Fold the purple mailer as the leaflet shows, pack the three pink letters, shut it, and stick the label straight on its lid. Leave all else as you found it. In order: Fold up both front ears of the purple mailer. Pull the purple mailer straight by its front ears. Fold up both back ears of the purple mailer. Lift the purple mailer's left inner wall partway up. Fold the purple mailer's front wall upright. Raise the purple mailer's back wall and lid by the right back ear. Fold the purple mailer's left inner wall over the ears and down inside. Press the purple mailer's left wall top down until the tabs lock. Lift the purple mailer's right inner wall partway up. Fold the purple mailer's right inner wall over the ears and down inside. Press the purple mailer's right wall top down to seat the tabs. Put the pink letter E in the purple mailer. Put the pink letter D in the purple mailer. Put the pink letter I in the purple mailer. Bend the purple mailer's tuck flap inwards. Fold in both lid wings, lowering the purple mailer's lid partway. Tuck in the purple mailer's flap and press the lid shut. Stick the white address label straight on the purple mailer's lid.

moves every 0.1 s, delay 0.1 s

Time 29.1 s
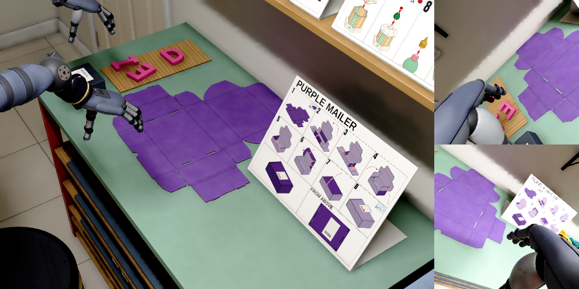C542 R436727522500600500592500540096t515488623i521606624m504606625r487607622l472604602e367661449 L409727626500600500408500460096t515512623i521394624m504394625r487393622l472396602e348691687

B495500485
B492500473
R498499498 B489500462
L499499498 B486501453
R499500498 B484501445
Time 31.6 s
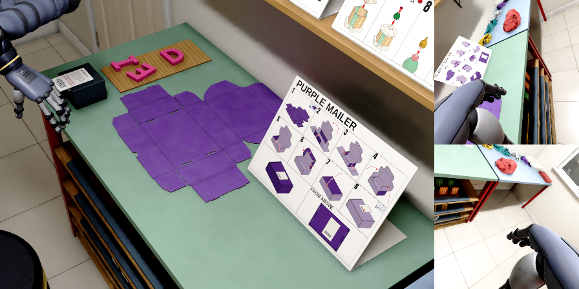C542 R333727438500600500591500458096t515488623i521606624m504606625r487607622l472604602e232661442 L394726528500600500409500542096t515512623i521394624m504394625r487393622l472396602e398691614

B550499482
B557499480
B561499480
B563499480
R499500500 L500500499 B564499480
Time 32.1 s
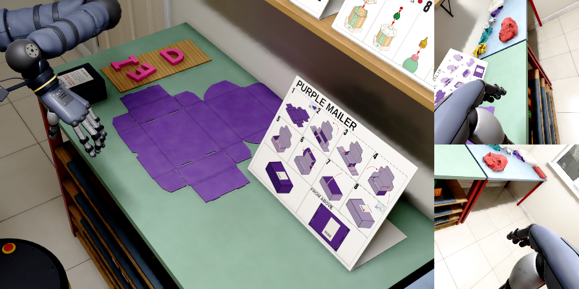C542 R352727421500600500588500452096t515488623i521606624m504606625r487607622l472604602e250661432 L419727506500600500412500548096t515512623i521394624m504394625r487393622l472396602e426691594

R499500500 B562499481
R500500500 B558499482
L499499501 B551499484
B543499487
B533500491
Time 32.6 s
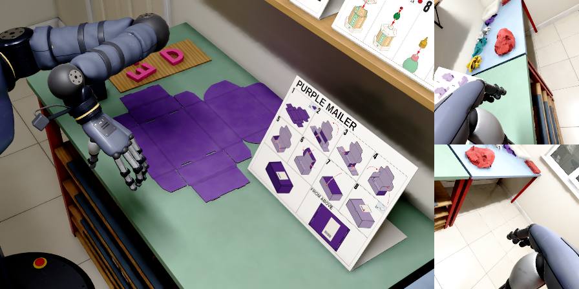C542 R371727402500600500584500446096t515488623i521606624m504606625r487607622l472604602e270661420 L443727482500600500416500554096t515512623i521394624m504394625r487393622l472396602e457691569

B522500495
B510500497
B502500503
B499500513
B499500523
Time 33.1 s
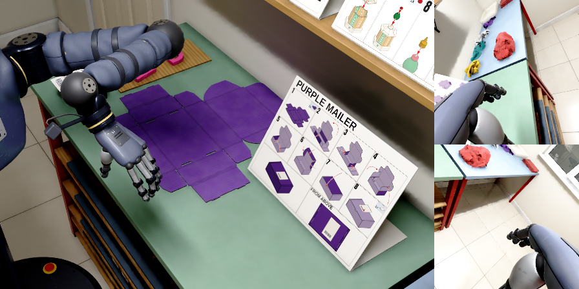C542 R376727397500600500584500445096t515488623i521606624m504606625r487607622l472604602e277661416 L449726477500600500416500555096t515512623i521394624m504394625r487393622l472396602e467691560

R502500500 L502501501 B500500532
B500500540
R502500501 B499500548
B499500555
R499499501 L499499502 B500500561
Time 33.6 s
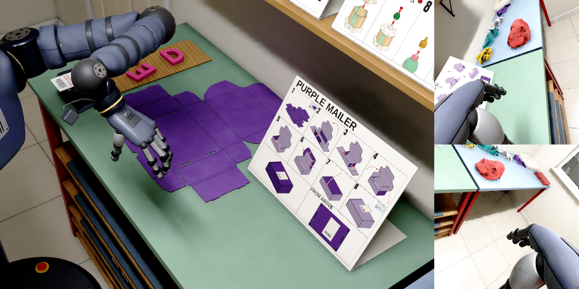C542 R395727404500600500591500458096t515488623i521606624m504606625r487607622l472604602e291661408 L455727493500600500409500542096t515512623i521394624m504394625r487393622l472396602e461691577

B500500566
R502500500 B499500571
B499500576
L499499501 B500500578
B500500579
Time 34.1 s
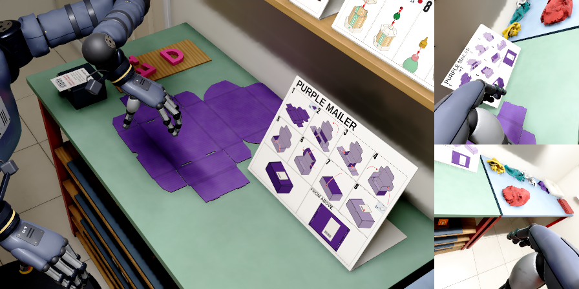C542 R425727423500600500599500484096t515488623i521606624m504606625r487607622l472604602e323661400 L459727526500600500401500516096t515512623i521394624m504394625r487393622l472396602e443691607

R500500501 B499500580
B499500580
B499500578
B500500574
B500500570
